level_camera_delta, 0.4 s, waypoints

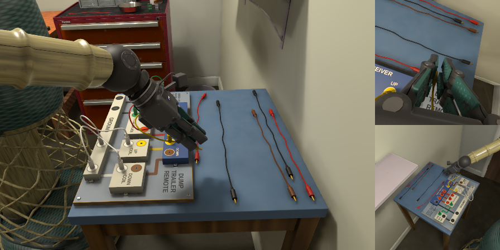R 1 389 498, 61 79 7, 10 0 -99, 10. Camera 493, -2 58 82, 100 3 0

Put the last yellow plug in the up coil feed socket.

R413458536494504553490
